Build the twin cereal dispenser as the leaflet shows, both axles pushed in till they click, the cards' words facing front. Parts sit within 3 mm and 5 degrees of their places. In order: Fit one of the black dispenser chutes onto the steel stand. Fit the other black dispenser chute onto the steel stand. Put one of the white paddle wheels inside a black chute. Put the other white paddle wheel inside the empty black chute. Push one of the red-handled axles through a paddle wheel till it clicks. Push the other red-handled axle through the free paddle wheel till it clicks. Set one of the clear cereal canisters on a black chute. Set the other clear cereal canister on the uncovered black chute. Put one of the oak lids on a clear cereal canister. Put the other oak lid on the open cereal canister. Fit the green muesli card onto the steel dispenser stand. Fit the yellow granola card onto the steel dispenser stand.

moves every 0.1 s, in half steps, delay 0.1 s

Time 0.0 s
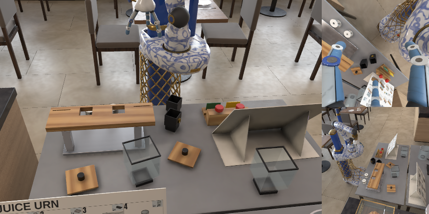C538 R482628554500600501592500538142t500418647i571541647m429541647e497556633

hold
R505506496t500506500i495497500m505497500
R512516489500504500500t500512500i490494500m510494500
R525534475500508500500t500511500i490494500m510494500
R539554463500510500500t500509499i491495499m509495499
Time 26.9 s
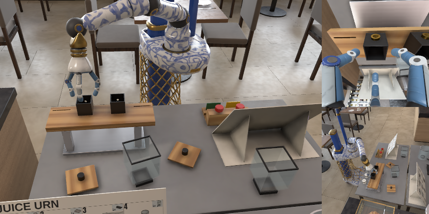C538 R424663475503594466591483462083t500451647i543525647m458524647e486597547

hold
hold
Rt500489500i492495500m508496500
Rt500495501i496498502m505498502
Rt500486499i496498502m504498502
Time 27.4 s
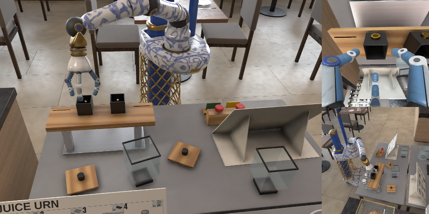C538 R424662475504594466591483462082t500448647i542524647m459524647e485597547

Rt500485498i496498502m504498502
Rt500485497i495497501m506496501
Rt500487497i494497501m507496500
Rt500491498i493496500m507496500
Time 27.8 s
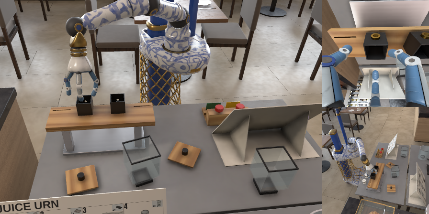C538 R424662475504594466591483462085t500431645i536521649m465520649e485597547

Rt500493499i493496500m507496500
Rt500495500i493496500m507496500
Rt500495499i493496499m507496499
Rt500495499i493496499m508495499
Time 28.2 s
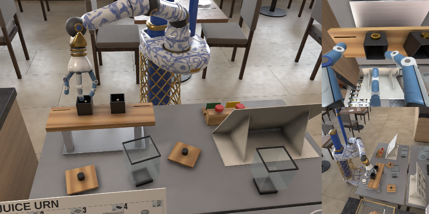C538 R424662475504594466591483462080t500421643i529516649m473516649e485597547

Rt500495499i493496499m508496499
R501500503t500495499i493496499m507496498
R510500511502500501500t500495499i493496499m507496498
R518500523505502503500t500495499i493496499
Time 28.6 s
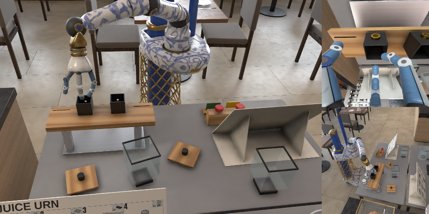C538 R424663475503594466591483462070t500413642i519511648m483510648e487595547

R535498546508504505500t500495498i495497499
R551498565514504508500t500495498
R567498582519506512500t500494497e596428516
R576502593524508515500e608434520
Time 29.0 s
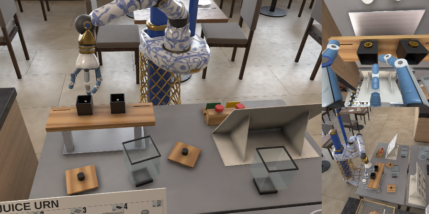C538 R431662484499596471591488459067t500408640i514508647m487508646e496585549

R580512598527510517500t500496498e609446521
R577526595532512517500t500497499e604466515
R566558579535512520500t500497499e595502491
R554590560537512523500t500497498e588542461
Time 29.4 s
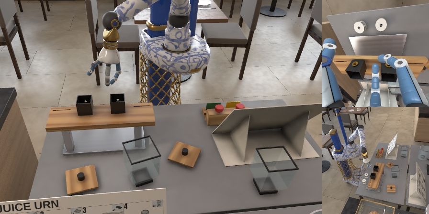C538 R447665504486598487588506453070t500402638i514508647m487508646e519573553

R534612533536512525500t500495497e572582434
R516620508535512524500e554612421
R500614488528510520500e532624426
R493598481521508515500t500496497
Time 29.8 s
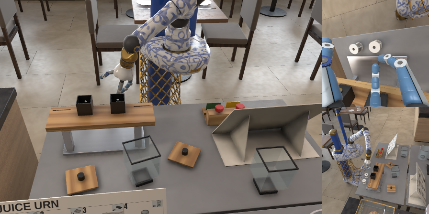C538 R454689513468593516579535450074t500396634i514508647m487508646e535594538

R494568487512504510500t500496497
R497542493t500496497
R500518500t500497498
R500506500t500497498
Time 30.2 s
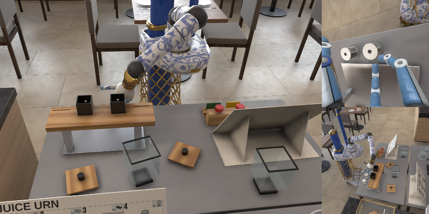C538 R452702510463590524575544451077t500392631i514508647m487508646e535605534

hold
Rt500501500
Rt500501501
Rt500499500
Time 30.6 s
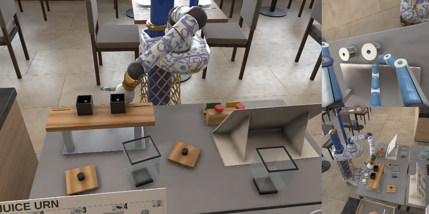C538 R453703510463590524576544451078t500390630i514508647m487508646e535605533

hold
Rt500501500
Rt500499500
Rt500499499
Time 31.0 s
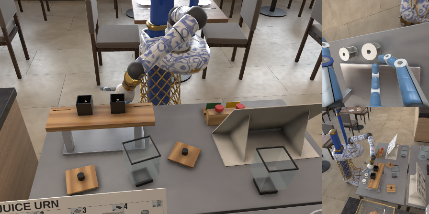C538 R452703510463590524576544451078t500391630i514508647m487508646e535605533

R500502500
R499512502t500501501
R498524503t500500501
R494536506
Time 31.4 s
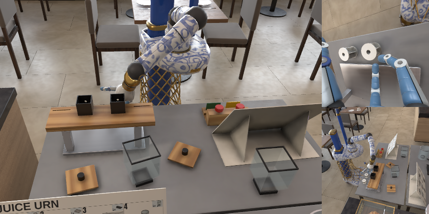C538 R452704511463590524576544451078t500390630i514508647m487508646e534607533

R487544509
R484536511t500501501
R481520512t500500501
R487508509
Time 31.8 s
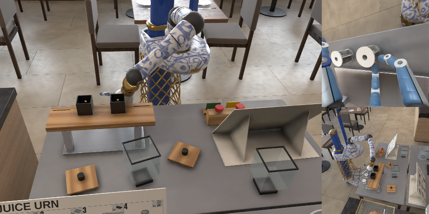C538 R450712512463590524576544451078t500390630i514508647m487508646e531610531

hold
Rt500501500
Rt500501500
Rt500499499i495497500m505497499
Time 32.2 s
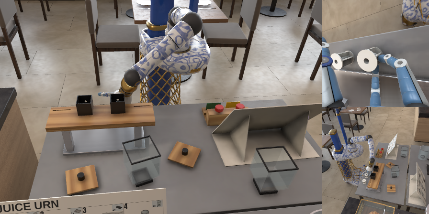C538 R449713513463590524576544451078t500391630i514508647m487508646e530610531

Rt500500501i494497499
Ri494496498m505497499
Rt500500499i493496497m506496498
Rt500499500
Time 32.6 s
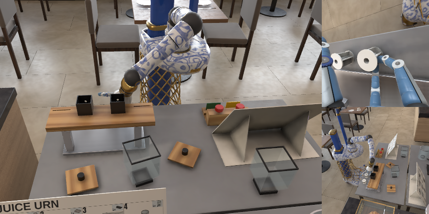C538 R449713513463590524576544451071t500391631i509505646m491505646e530610531

Ri493496497m506497498
Ri492497496m507498498
Ri490498496m508499498
Ri489499495m510500496
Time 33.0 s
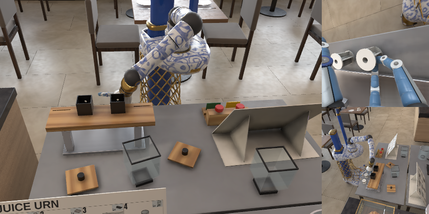C538 R449713513463590524576544451067t500390630i507502645m493502646e530610531

Ri488500494m512500494
Ri487501494m513500494
hold
hold
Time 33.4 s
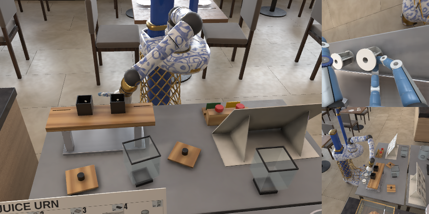C538 R449713513463590524576544451067t500390630i507503646m493503646e530610531

R500488500e509500501
R500472500e511488505
R498448496496502500500
R490424489487506499500
